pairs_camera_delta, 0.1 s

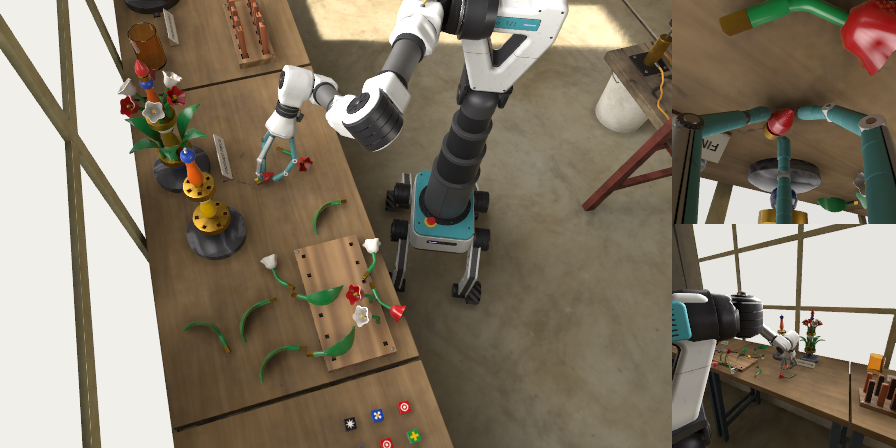R -197 -140 1528, -32 76 57, 46 65 -60, 35, tips 0 -24 200, 21 12 200, -20 12 200. Base. Camera 1289, 1 -49 -87

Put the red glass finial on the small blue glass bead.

position x=-1 y=+2 z=+1 rotation rx=+0.0 ry=-0.1 rz=+0.1 grip=-8 thumb thumb_x=+0 thumb_y=+5 thumb_z=+0 index index_x=-4 index_y=-3 index_z=+0 middle middle_x=+4 middle_y=-3 middle_z=+0 | base forward=+0 left=+0 turn_left=+0.0
